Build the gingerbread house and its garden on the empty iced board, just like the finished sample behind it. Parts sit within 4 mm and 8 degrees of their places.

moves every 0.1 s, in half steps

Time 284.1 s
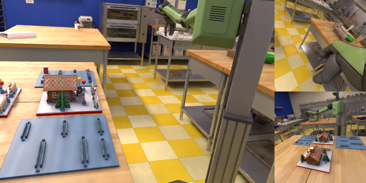C522 R568557703500600500571500571046t515516625i524577626m506578626r490540566e581524620

B500500463
B500500471
B500500480
R496498499 B500500489
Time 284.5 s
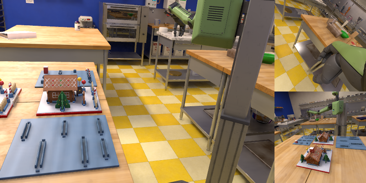C522 R584557705499600500576500565046t515516625i524577626m506578626r490540566e592524620

R494498497500500500500 B503500497
B514500500
B529500501
B543500500
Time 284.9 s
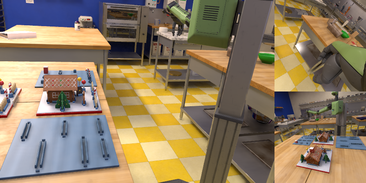C522 R578557708499600501576500565046t515516625i524577626m506578626r490540566e588525623

R489506506 B552500500
B556500499
B554500499
B547500499
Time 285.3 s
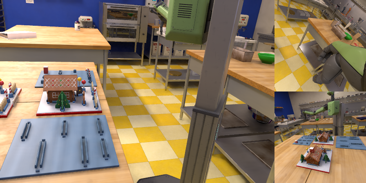C522 R556558719500600500576500565046t515516625i524577626m506578626r490540566e567525633

B535500499
B519500500
B505500502
B499500508
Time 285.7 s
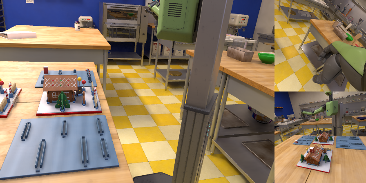C522 R549558722500600500576500565046t515516625i524577626m506578626r490540566e559525638

B499500517
B500500527
R487502502 B500500537
R490502500 B500500545
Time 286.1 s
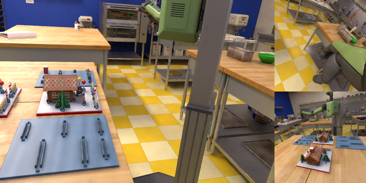C522 R530557720499600500570500572046t515516625i524577626m506578626r490540566e549525637

B500500551
R503498496 B500500557
R500498498 B500500564
R496500499 B500500570
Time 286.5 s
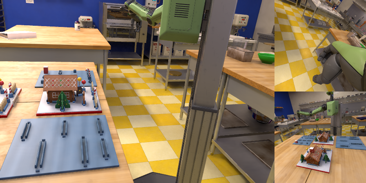C522 R494557712499600500556500583046t515516625i524577626m506578626r490540566e528525634

R494500499 B500500574
R496500497500500500500 B500500578
R500498498 B500500581
B500500582
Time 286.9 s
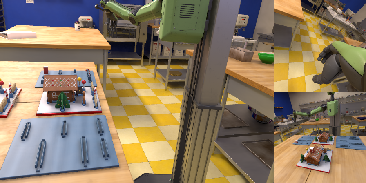C522 R447557690499600500535500594046t515516625i524577626m506578626r490540566e500525623

B500500582
B500500582
B500500581
B500500578
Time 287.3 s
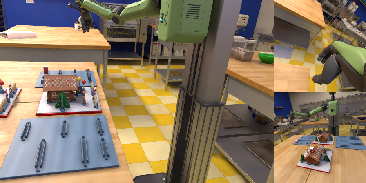C522 R407557658499600500511500599046t515516625i524577626m506578626r490540566e474525606

B500500574
B500500569
B500500564
B500500558
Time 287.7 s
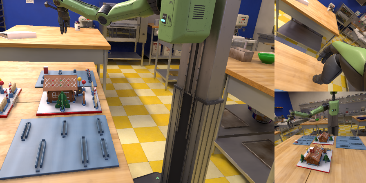C522 R380557624499600500491500600046t515516625i524577626m506578626r490540566e456525586

B500500551
B500500543
R502498502 B500500535
B500500527
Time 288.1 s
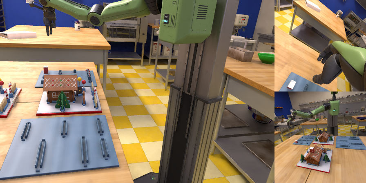C522 R367557601499600500478500598046t515516625i524577626m506578626r490540566e447525571

R501500504 B500500518
R501500504 B500500509
hold
hold
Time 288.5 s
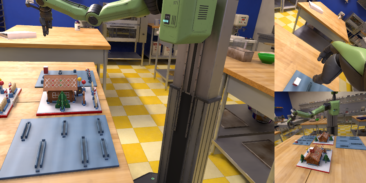C522 R365557597499600500476500597046t515516625i524577626m506578626r490540566e445525567

hold
hold
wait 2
R500508500e500508500
R500518500e500520500
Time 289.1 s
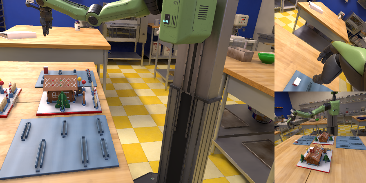C522 R365558598499600500476500597046t515516625i524577626m506578626r490540566e445525568

R500530500e500532500
R500540500e500540500
R502550500e500546500
R502554498e500548498
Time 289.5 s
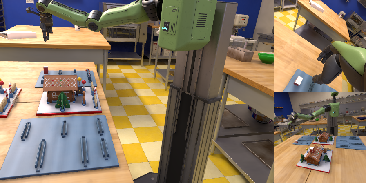C522 R365567598499600500476500597046t515516625i524577626m506578626r490540566e445533568

R500552498e500548498
R500548500e500546500
R502544500e500544500
R502542500e500544500
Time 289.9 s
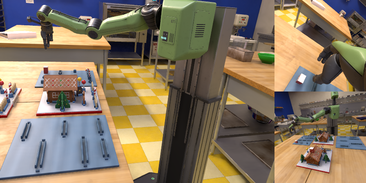C522 R365578598500600500476500597046t515516625i524577626m506578626r490540566e445544567

R502544500e500544500
R500544498e500544500
R500546498e500544500
R500542498e500544500
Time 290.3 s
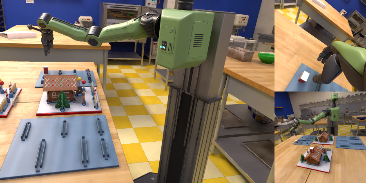C522 R365587597499600500476500597046t515516625i524577626m506578626r490540566e445553567

R502544500e500544500
R502544500e500544500
R502546500e500544500
R502542500e500544500
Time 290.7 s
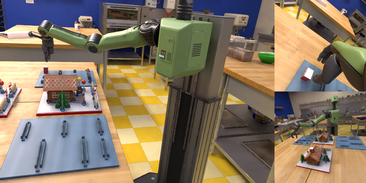C522 R365597598500600500476500597046t515516625i524577626m506578626r490540566e445563567

R500532500e500542502
R500520500e500528502
hold
hold
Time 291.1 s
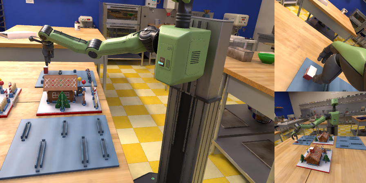C522 R365602598499600500476500597046t515516625i524577626m506578626r490540566e445569568

hold
R500502498
hold
R500502498
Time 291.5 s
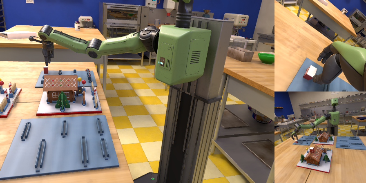C522 R365602598499600500476500597046t515516625i524577626m506578626r490540566e445569568

R495506493500500502500
R491514486499498504500
R491524486
R493530493500500502500
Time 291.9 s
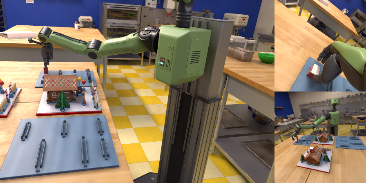C522 R364605595498600499475500597046t515516625i524577626m506578626r490540566e445571566

R496528497
R500524498
R500514498
R500506500
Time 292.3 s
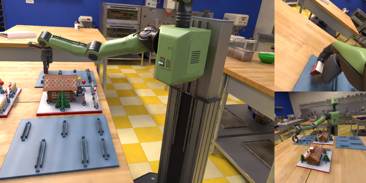C522 R363610595497600499476500597046t515516625i524577626m506578626r490540566e445572565

hold
hold
Rt500506500i500495500m500496500
Rt500507500i500494500m500495500
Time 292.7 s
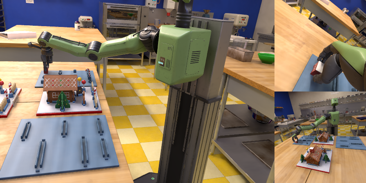C522 R363610595497600499476500597041t515519625i524574626m506576626r490540566e445572565

Rt500507500i500494500m500495500
Rt500505500i500493500m500494500
Rt500505500i500493500m500495500
Rt500505500i500493500m500494500
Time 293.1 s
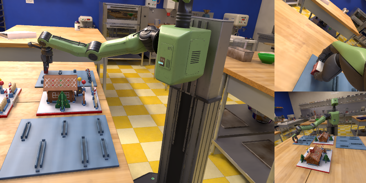C522 R363610595497600499476500597028t515525625i524567626m506569626r490540566e445572565

Rt500500499i500498500m500494500
Ri500499499m500497499
Rt501510498i499494498
Rt502519496i499491498m500496498r500500497
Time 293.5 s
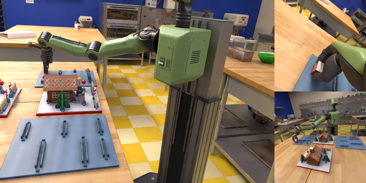C522 R363610595497600499476500597026t515525624i524566626m506567625r490540566e445572566

R502498498t502524494i499488497m500492497
R502484498r500500497
R500470498500498502500t502521494i498487496m499490496r500500497
R492468490505492505500
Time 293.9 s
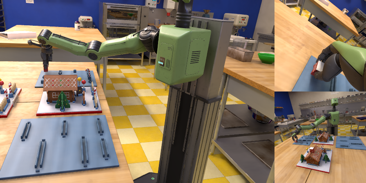C522 R363606595496600499475500597025t514526624i524565626m507567625r490540561e445571566

R484474478511482508500r500500497
R478480469514476511500
R476482465516472513500t503521494m500491497r500501497
R478484465517472516500
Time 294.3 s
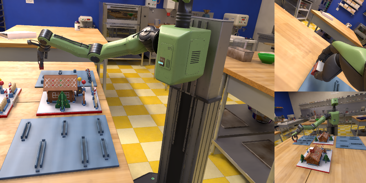C522 R358602589487599509458486590025t514526624i524565626m506567625r490541558e447575567

R478486467517470518500
R479490469517470518500r500501498
R481494472517470516500
R483498472517470516500
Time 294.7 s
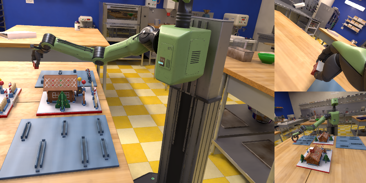C522 R353600583472594518442469575025t514526624i524565626m507567625r490542556e451580572

R483500474515470517500
R485502475515470517500
R487504475513468515500
R489504475513468515500
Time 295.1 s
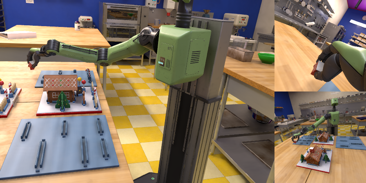C522 R349600577457588520432454556025t514526624i524565626m507567625r490542556e456583578

R490504476511468514500
R492506476511468514500
R494506478509466514500
R497508475508464512500
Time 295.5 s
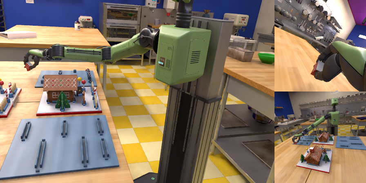C522 R347601572443581515426442534025t514526624i524565626m507567625r490542556e461581585

R501506476508464510500
R503504474507464507500
R508502471507464507500
R510502469505462505500
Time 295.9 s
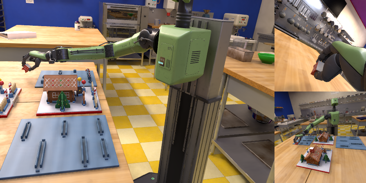C522 R348602566436577503423436510025t514526624i524565626m507567625r490542556e465577591

R512500470504462503500
R516498469504462501500
R519494467504462499500
R521490463505464497500
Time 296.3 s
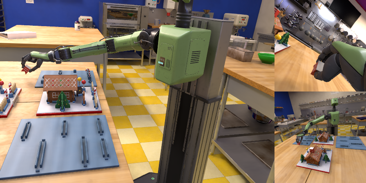C522 R351601558437577487425436486025t514526624i524565626m507567625r490542556e466568596

R524488462505464497500
R527488458505462495500
R528486459504462493500
R529482457505464493500
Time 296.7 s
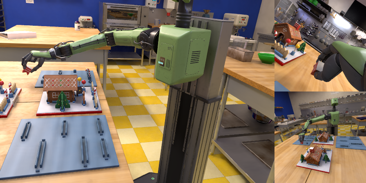C522 R357599549446580474429440463025t514526624i524565626m507567625r490542556e465557598

R531480455506464491500
R534480452506464491500
R536480450508464491500
R538478450510464490500
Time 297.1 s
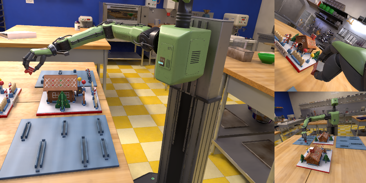C522 R365595538459585466438447442025t514526624i524565626m507567625r490542556e462545597

R541476449510464490500
R543476447510466490500t504521494r500501500
R545474450512466490500
R544474452512466490500
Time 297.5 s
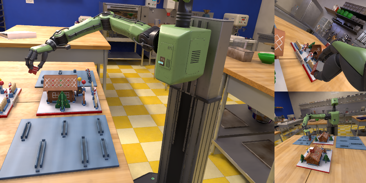C522 R375590527475590465452457424025t515526625i524565626m507566625r490543556e458533592

R546474450514466492500
R548476450514466492500
R550472453514466492500
R552474455516466493500
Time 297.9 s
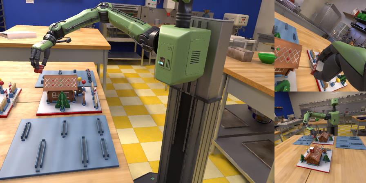C522 R386585517489595470471468410025t516526625i524565626m507566625r490543556e455521585

R551474457516466493500
R552474461516466493500
R552474463517466495500
R552474465517466495500
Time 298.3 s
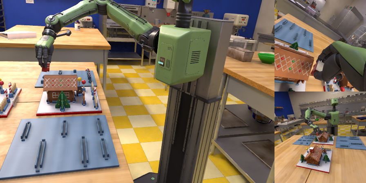C522 R397579509499598481494481402025t516526625i524565626m507566625r490543556e454510576

R553474468517468495500
R552476472517468497500
R550478475515470497500
R538482481513476498500
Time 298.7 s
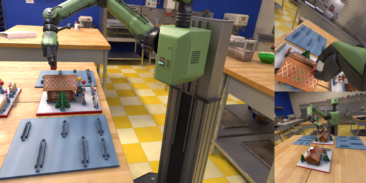C522 R408574503504600494517493402025t516526625i524565626m507566625r490543556e454500566

R527486489509482498500
R515492495
hold
R500500502500500500500
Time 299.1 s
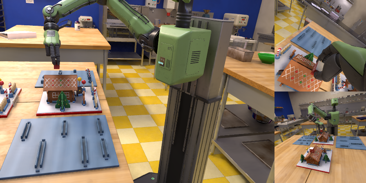C522 R411573502505600497522496403025t516526625i524565626m507566625r490543556e455497562

Rt502522494m499492497
B500500501
B500500505
B500500511
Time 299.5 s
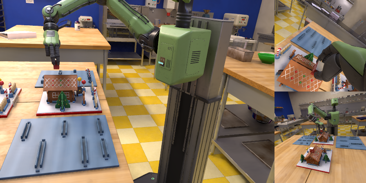C522 R411573501505600497523496403024t515526625i524565626m506566625r490543556e454497562

B500500512
hold
hold
hold
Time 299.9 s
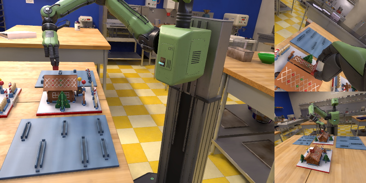C522 R411573498505600497525496403024t515526625i524565626m506566625r490543556e453497559

R500516500502502498500 B500500500
R501532496507504497500
R501532494
R501524496504502501500
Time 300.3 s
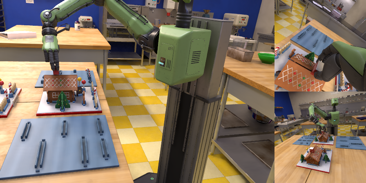C522 R411579498507600500523499403024t515526625i524565626m506566625r490543556e452498557

R500520500
R502518500
R502512500
hold
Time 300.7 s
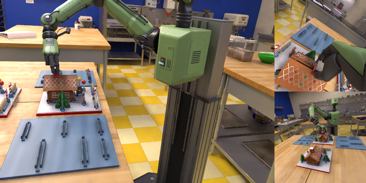C522 R411582498506600501523499403024t515526625i524565626m506566625r490543556e451500557

hold
R500500500t501516496i499491498m500494498
Rt500506499i500497499m500498499
Rt500499500i500501500m500501500
Rt500498500i500502500m500502500
Rt500497500i500503500m500503500
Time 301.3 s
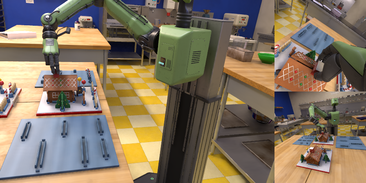C522 R411582498506600501523499403029t515524625i524568626m506568625r490543556e451500557

Rt500496500i500504500m500504500
Rt500491500i499510500m500509500r500498504
Rt500493500m500507500r500497506
Ri500506499r500497507
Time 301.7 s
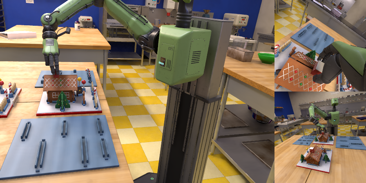C522 R411582498506600501523499403045t515516625i523577626m506577625r490540561e451500557

Ri500501499r500499506
hold
hold
R500498500t500501500r500500501
R500484498
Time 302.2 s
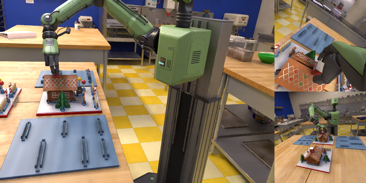C522 R411582498506600501523499403046t515516625i524577625m506577625r490540565e451500557

R500470500
R501462504498496498500e507490504
R504462513499492494500
R502466529498484489500
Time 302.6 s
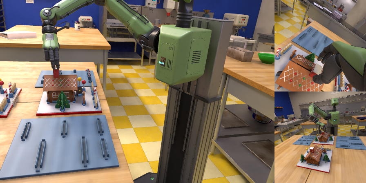C522 R412575499508600500526498403045t515517625i524577625m506577625r490540566e452498557

R504472544496478487500
R506492554495474485500
R507506558495472485500
R507526556495474485500
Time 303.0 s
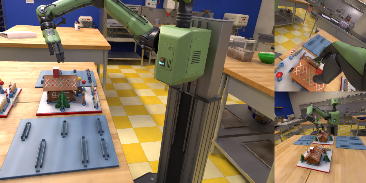C522 R413572510518598499542491410045t515517625i524577625m506577625r490540566e450502560

R506546550494476487500
R505562546494480491500
R506568542493482493500
R506556532495486495500
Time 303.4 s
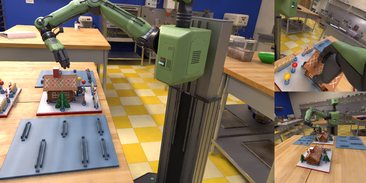C522 R415584520527596497555483418045t515517625i524577625m506577625r490540566e445511561

R504538521496492497500
R502518509
R502506502
R500500498502498500500
